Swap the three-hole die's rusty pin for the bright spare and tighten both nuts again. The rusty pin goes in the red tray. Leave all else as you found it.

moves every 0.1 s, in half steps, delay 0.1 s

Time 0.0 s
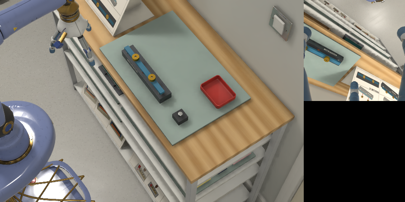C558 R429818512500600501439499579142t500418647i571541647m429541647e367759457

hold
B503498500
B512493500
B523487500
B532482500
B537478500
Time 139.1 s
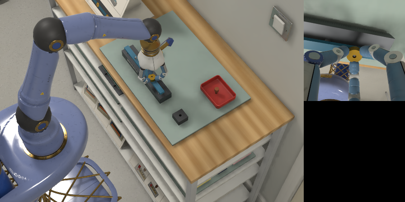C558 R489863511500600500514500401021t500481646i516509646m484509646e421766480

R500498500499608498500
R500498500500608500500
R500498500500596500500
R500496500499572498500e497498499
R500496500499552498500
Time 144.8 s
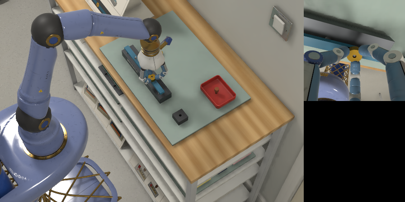C558 R489863511500600500535500406020t500482645i516507645m485510646e419767484

hold
hold
R500498500500504500500t500510496i486496494m512490493
Rt500501500i499500500m501500500
Rt500499500i501500500m499500500
R500496500500494500500t500498500i501501500m499500500
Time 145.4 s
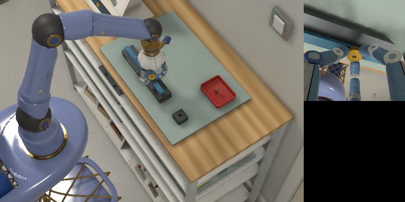C558 R489863511499600500538500407023t500481646i518508646m484511647e419767484

R501482502500474500500t500498499i501501499m498500499
R502470510500450500500t500498499i501502499m498500499
R507472540500428500500t500494500i505504500m493503500
R516482575500412500500t500494501i505504501
R521492595500406500500t500495501i505503501
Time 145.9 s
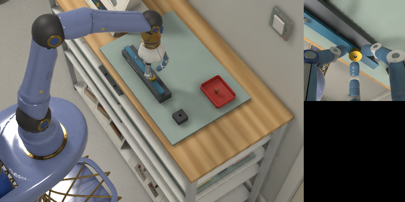C558 R490858517500600500573500431031t500476646i520511646m480512646e420767484

R521500601501404502500i503502501
R519508602501404502500
R519518595502406499500
R513540574502404499500t500499500
R509558546502406499500
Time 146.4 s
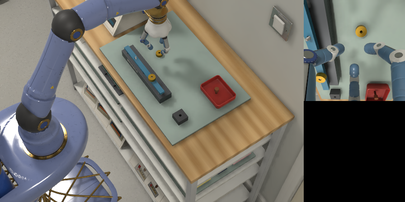C558 R495862545500600499597500523039t500473646i524513647m476514647e432778497

R506554521503420501500
R500538506501438502500
R500518500500466500500
R500506500502488499500
hold
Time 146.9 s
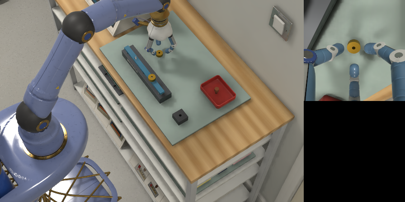C558 R496870548500600500577501564039t500472646i524513647m476514647e436781498

hold
R497512497t500502500i499500500m501499500
R497526497t500503499i495498498m504498498
R497528499t500501500i499500500m501500500
R497522499t500502500i495497499m504498499
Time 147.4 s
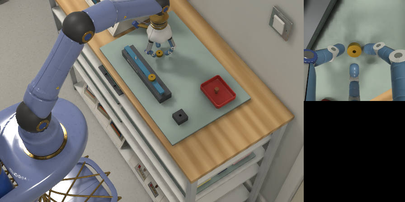C558 R495874547500600500576500565035t500474646i522513646m478513646e437781498

R499510498t500499501i501501501m499501501
hold
Rm498501501
Rt500505500i496498500m503498500
Ri496497500
Rt500505500m504497500
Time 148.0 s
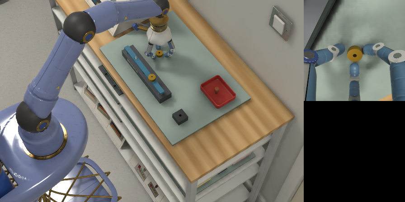C558 R495876547500600500576500564035t500474647i522513647m478513647e437782499

Rt500505500i496497500m504498500
Rt500505500i496498500m504498500
Rt500501500i499499500m501500500
R500500500t500503498i495497497m504498498
Rt500506497i491494495m508495496
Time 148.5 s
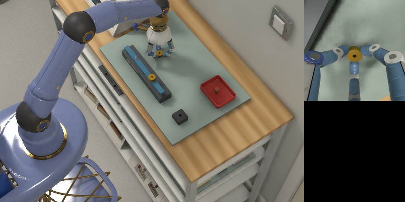C558 R495876547500600500576500564024t500480647i518510647m483510647e437782499

Rt500507497i490494495
Ri492495496
hold
hold
R500482500500482500500
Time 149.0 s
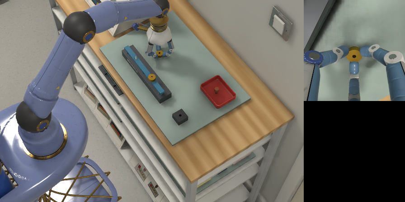C558 R495876547500600500576500564022t500481646i516510646m483509646e437782499

R500460500500462500500
R497436497500444500500t500507497i492494496m509496496
R486422492498432501500t500508496i491493495m510495495
R462428478498428501500t500509495i489493494m511494494
R440448465498426501500t500510496i488493494m511494494
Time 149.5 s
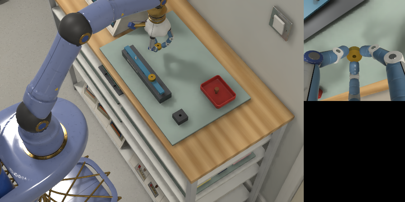C558 R493862546500600500540500591021t500481646i516509646m484509646e435778494

R430472456499426503500t500509496
R434492461499430503500
R451504472499440503500i488492494
R470506482499454503500
R486506490499474503500
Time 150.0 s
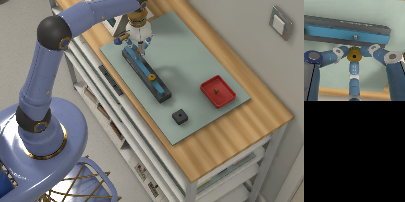C558 R477857537501600500479500598021t500481646i516509646m484509645e423767482

R494502496
Rt500508497i490494495m509495496
R500500500500500500500t500506497i492495496m507496497
hold
hold
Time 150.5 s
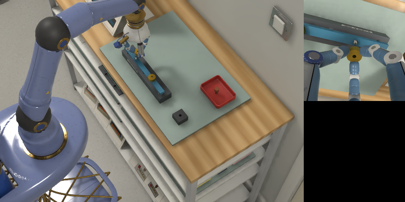C558 R476858536500600500472500596021t500481646i516509646m484509646e422767481

R497500497
R493502494
R491504493
R491504493
R491502493
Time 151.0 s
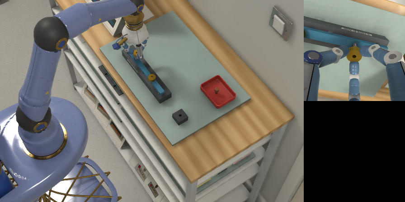C558 R474859535500600500472500596021t500481646i516509646m484509646e421766480

R493504494
R497506497
R500508500
R500510500
R500510500
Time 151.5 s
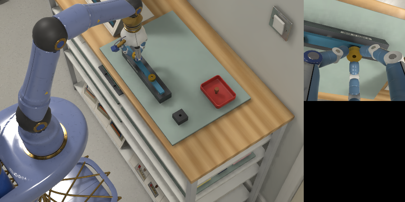C558 R474860534500600500472500596021t500481646i516509646m484509646e421766480

R500508500
R500506500
hold
R500500500i492493495
Rt500506498i493494496
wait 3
R499502498
hold
hold
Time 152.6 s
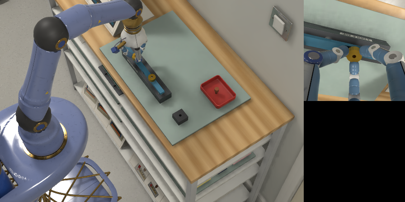C558 R473862534500600500472500596021t500481646i516509646m484509646e421766480

R498502501500544500500t500508496i491493495m509495495
R498502501500588500500t500509496i489492494m511494495
R499500498500604500500t500510496m511493494
R499500498499608498500
R498500501501606497500
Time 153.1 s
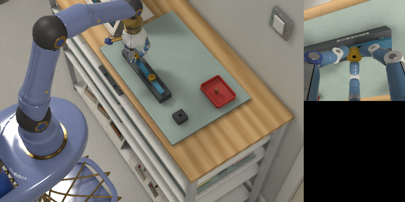C558 R473862534500600500541500591021t500482646i516509646m484510645e420766482

R498500501502606499500t500509496i488493494
R498500501500606500500
R498500501500606500500
R500500500499606498500
R500500500499606498500
